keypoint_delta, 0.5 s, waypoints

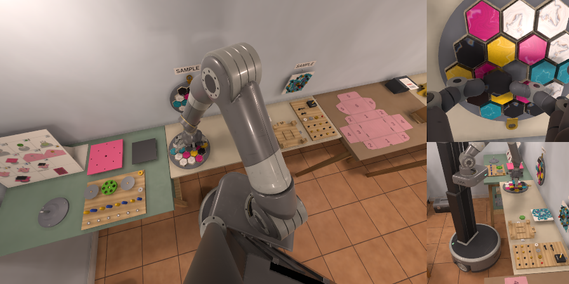R -126 829 378, -5 100 -1, -99 -5 -16, 36, tips 0 -32 158, 30 110 167, 0 27 160, -30 111 167. Base. Head 19 64. Camera 878, 0 90 43, 100 0 0

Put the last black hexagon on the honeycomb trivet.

R467508491483500501514501499t500501499i500500500m500498499r500500500 B500500500 E500500
